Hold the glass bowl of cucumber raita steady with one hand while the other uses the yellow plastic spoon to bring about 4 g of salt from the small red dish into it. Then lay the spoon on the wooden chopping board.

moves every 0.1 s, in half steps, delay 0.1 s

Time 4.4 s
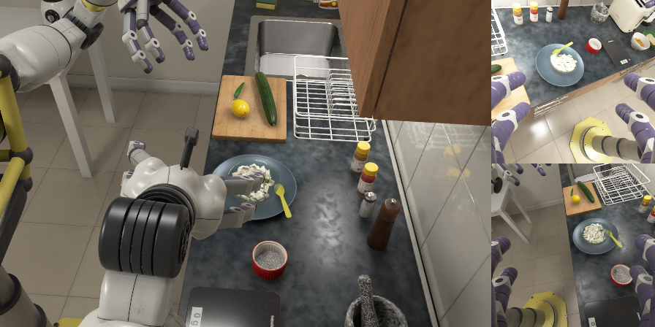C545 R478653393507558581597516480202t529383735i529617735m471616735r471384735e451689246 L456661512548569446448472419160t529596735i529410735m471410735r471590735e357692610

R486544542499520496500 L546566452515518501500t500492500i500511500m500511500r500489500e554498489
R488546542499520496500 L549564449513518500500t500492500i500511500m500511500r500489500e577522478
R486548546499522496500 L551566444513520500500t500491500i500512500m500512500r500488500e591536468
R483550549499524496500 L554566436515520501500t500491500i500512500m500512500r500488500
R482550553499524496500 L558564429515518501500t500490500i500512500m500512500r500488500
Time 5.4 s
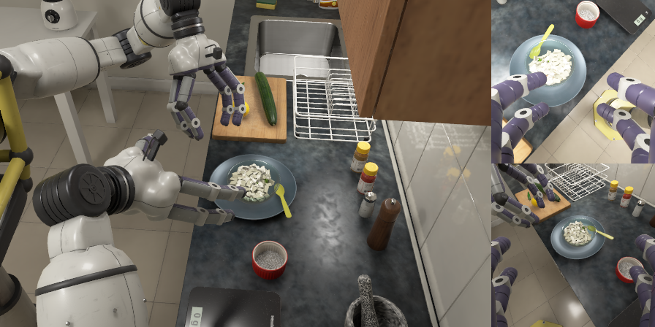C545 R472679418545558567579509439202t529383735i529617735m471617735r471383735e459692262 L483694479525585453422488438096t529567735i529445735m471445735r471554735e403700590

R482550551498524495500 L565528416513516498500t500488499i500512484m500512484r500488484e587472439
R482550553498524495500 L567522415513516498500t500488500i500513479m500513479r500488479e587474431
R484552554497524497500 L572520415513518498500t500488495i500511485m500511485r500489485e583464431
R484552554497524497500e520482602 L576514420513518498500t500489488i500510492m500510492r500490492e579450430
R481552555495524496500e523444594 L579506424513518498500t500489482i500509498m500509498r500491498e578444425
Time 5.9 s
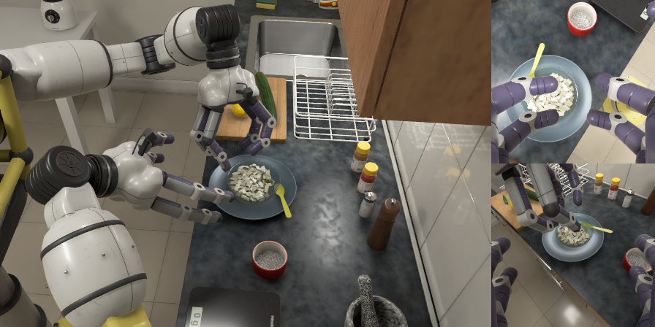C545 R469692432561558554564505423202t529383735i529617735m471617735r471383735e465694288 L500702458514591461413493452056t529547732i529466712m471466712r471534712e428694570

R482548553495524496500e521416592 L582500427514520496500t500489481i500506499m500506499r500494499e574432426
R485546550497522497500e516412588 L585496436516520495500t500489488i500504500m500504500r500496500e568430420
R489542543496518499500e509420579 L582494446516518495500t500492494r500498500e560432419
R488538536496514499500e504432573 L576500452514518496500t500494499e546428427
R492530531496512501500e499446565 L567508464512516496500t500495500
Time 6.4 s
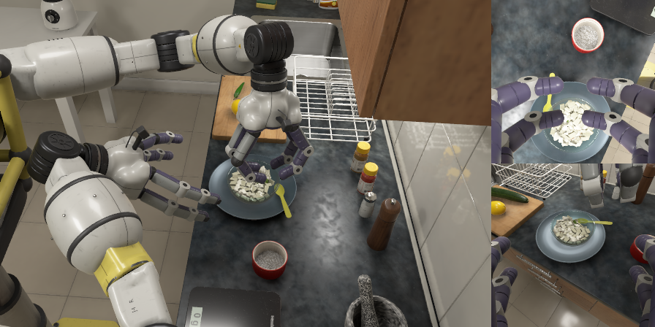C545 R467704444574555539546501411202t529383735i529617735m471617735r471383735e470676313 L521702441504596472405496470032t529531710i529474711m471474711r471526711e447676547

R493524527497510501500e496462554 L560514472511514493500t500496500
R494516517e496476530 L548526478511510493500t500497500
R498508506499500502500 L536536483508508494500
L524546487
R499498502499498502500 L511548491502500494500
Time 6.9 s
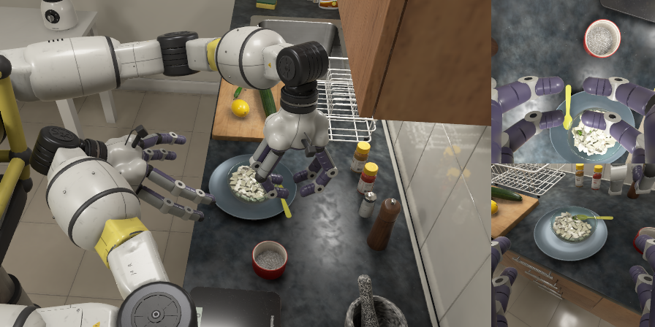C545 R465709448577555533539500408202t529383735i529617735m471617735r471383735e470668325 L533709436501598481402497482027t529526711i529474711m471474711r471526711e455669531

L501546496
L499540496
L501532498499500497500
L501526498
R500500500 L501514498
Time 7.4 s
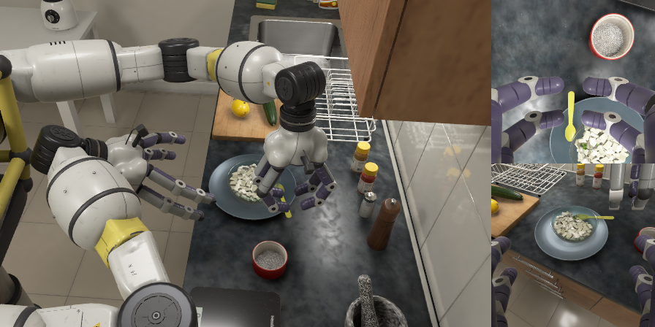C545 R465709448576556533540500408202t529383735i529617735m471617735r471383735e470667324 L534720435503598482402499482026t529526711i529474711m471474711r471526711e455674531

hold
hold
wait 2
Le500476506
Le497450516
Re501498498 Le495438520
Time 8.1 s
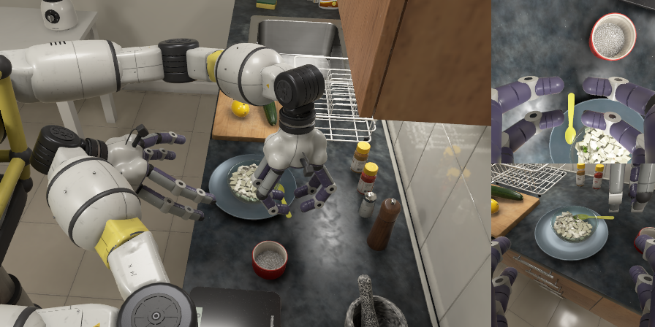C545 R465709448576556533540500408202t529383735i529617735m471617735r471383735e470668324 L534722434503598481402500482026t529526711i529474711m471474711r471526711e454674532

Re500496500 Le494440517
Le492440516
Le490442516
L500498500e493442508
Le492442506
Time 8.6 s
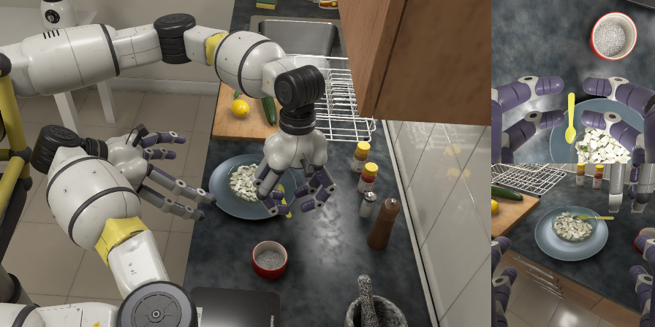C545 R465709448576556533540500408202t529383735i529617735m471617735r471383735e470667324 L534721434503598482402500482026t529526711i529474711m471474711r471526711e453657536

Le490438505
R500500500 L499496502e488436504
Le489440501
Le488440498
hold
